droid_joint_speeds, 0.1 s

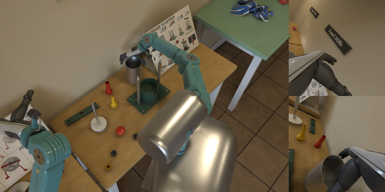R joints 49 67 -35 55 96 -59 -46, 520 -583 902, 0 -1 -100, 95 32 0, 96, tips 15 -25 116, 21 116 118, 4 117 119. L joints 99 21 -25 107 36 -101 123, 541 132 1467, 64 -76 -11, -75 -65 14, 96, tips 15 12 123, 21 -106 124, 4 -106 125. Torso joints 305. Base. Camera 44 336 2048, 23 -52 -82, -92 -40 0

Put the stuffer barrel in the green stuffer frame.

[-0.03, -0.07, 0.01, -0.09, 0.00, 0.05, -0.08, 0.00, 0.000, -0.016, -0.003, 0.000, 0.012, -0.006, -0.004, -0.002, 0.010, 0.00, 0.00, 0.00, 0.00, 0.00, 0.00, 0.00, 0.00, 0.000, 0.000, 0.000, 0.000, 0.000, 0.000, 0.000, 0.000, 0.000, 0.000, 0.000, 0.000, 0.00]
